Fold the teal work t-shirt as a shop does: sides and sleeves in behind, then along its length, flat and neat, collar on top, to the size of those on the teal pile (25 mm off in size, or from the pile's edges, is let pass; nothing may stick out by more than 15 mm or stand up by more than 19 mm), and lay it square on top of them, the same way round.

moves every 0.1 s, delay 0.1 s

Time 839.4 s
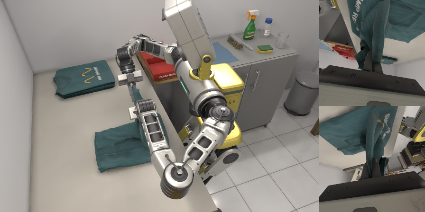C543 R472695465521577440596496528005e474676565 L479698448483574565404503471003e512665345

R498500499 L501500495
R497500498 L502499493
R496501498 L502499490
R495502498500500499500 L502500488
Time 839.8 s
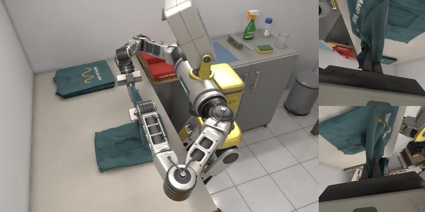C543 R471695465521577440596496528005e474676564 L479698445483574565404503471003e516666343

R495503497 L501500487
R495504497 L500500485
R495504497 L500501485
R495504498500500499500 L500501486
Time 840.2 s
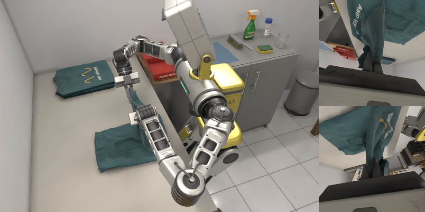C543 R469697463522577440596495528005e472677563 L480698439483574565404503471003e522667340

R495504498 L499502486500500499500
R496504498501500499500 L498503485
R496504497 L498503486
R495504497500500499500 L497503486500500499500
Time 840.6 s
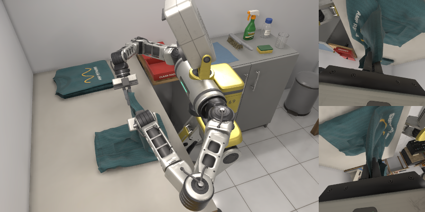C543 R467698462523577440596493528005e471678562 L479699433484574565404505471003e527668337

R495505498 L496504487e510498495
R495505498500500499500 L495505488500500499500e508500497
R496504498 L494506489500500499500e504503499
R496504498 L494507491501500499500
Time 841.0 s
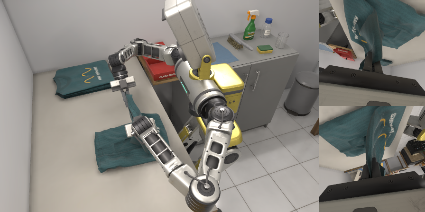C543 R465700461524576440595492529005e471680560 L477701427485574565405507471003e530669336

R497504499 L494506493
R497503499501500499500 L495504495500500499500
L496503497
R499501499 L498502499
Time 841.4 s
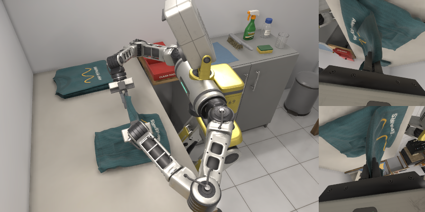C543 R463702461525577441595491529005e470680559 L474703425486574566405508471003e531670336

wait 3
L500500500
R499500500
R498500500 L499501499500500499500
R497500499500500499500 L498501499501500498500
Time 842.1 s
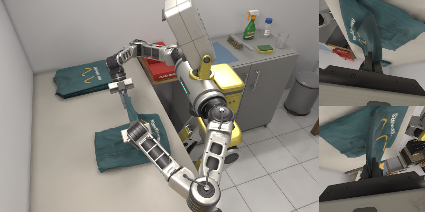C543 R463702461525577441595491529005e470681559 L474703425487574566405509471003e530670336

R495500498500500497500 L496501499501500498500
R493500498501500497500 L496501499501500498500
R492501498501500497500e496497495 L496501499501500497500
R492500498501500497500 L495501498501500497500
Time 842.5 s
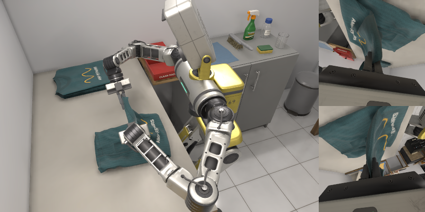C543 R460702460529576442595486528005e468680557 L473704424490573567405513471003e529671336

R492500498501500497500 L495502498500500497500
R494501499501500498500 L497502498500500498500
R496501499 L498501499501500499500
R498500499500500499500 L499500499501500499500
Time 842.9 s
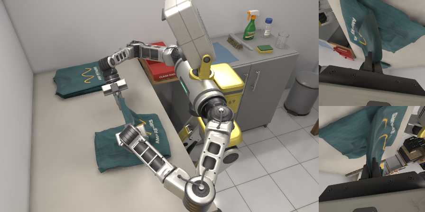C543 R457703459531576443594483528005e467680555 L471705424492573568406516471003e528671337

L499500500
hold
hold
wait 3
R499500500 L500500499500500499500
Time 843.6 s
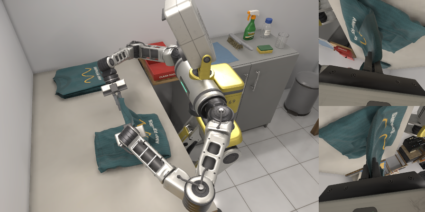C543 R457703459532576443594482528005e467681555 L471705424493573568406517472003e527671337

R498500499501500499500 L499500499500500498500
R497501497501500497500 L499501498501500497500
R496502496501500495500 L498502497501500496500
R495502496502500495500 L498502496501500495500
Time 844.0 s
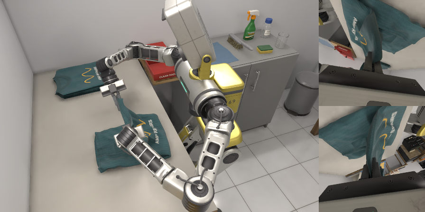C543 R456703458535575444593478528005e465681553 L470705423496573569406521472003e527672337

R495502496502500495500 L498502497502500495500
R496502496501500495500 L498502497502500495500
R496502497501500496500 L498502497501500496500
R496501498501500497500 L499502498501500497500
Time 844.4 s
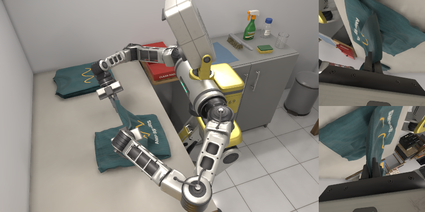C543 R454704456540573445591471528005e463682549 L469706421501571570408528472003e525673338

R497500498501500498500 L499502498501500497500
hold
R500500500
hold
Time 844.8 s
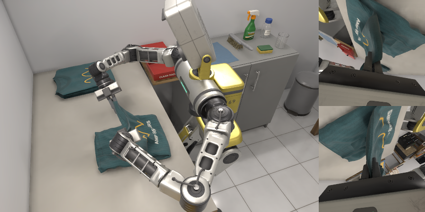C543 R453704456541573446591469527005e463682548 L469706421502570571409531473003e525673338

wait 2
R499501500
R498501500501500499500 L499500499500500499500
R497502499503499497500 L497501498500500497500
R496502498504499497500 L496503498500500496500
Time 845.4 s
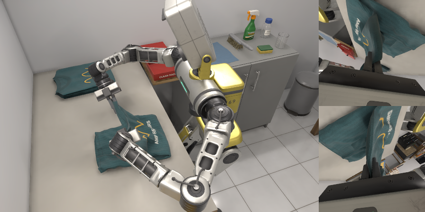C543 R453704456543573448590466527005e462682546 L468707421504570571410532472003e524673339

R495503499505499496500 L496504498499501496500
R495504499505499496500 L496503498499501496500
R494504499505498496500 L496503498500501495500
R494503499505498496500 L496503498500500495500
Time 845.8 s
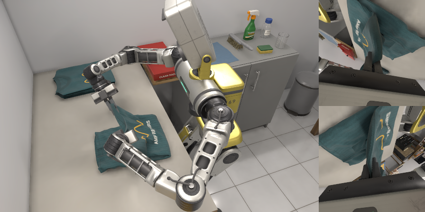C543 R450706455549574454587459526005e459681541 L467708420509570570411538473003e521674340

R495503498504499496500 L496503498500500496500
R496503499504499497500 L496502498500501496500
R496502499503499498500 L498502499500501497500
R497501499502499499500 L499501499500500498500
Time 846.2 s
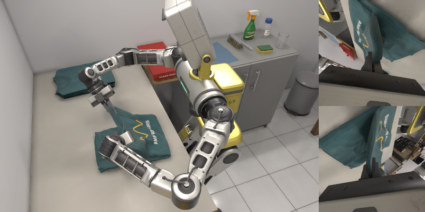C543 R448707455553574459585453525005e458681536 L465709419513570570414543474003e519674342

R499501500 L500501499
hold
hold
hold
hold
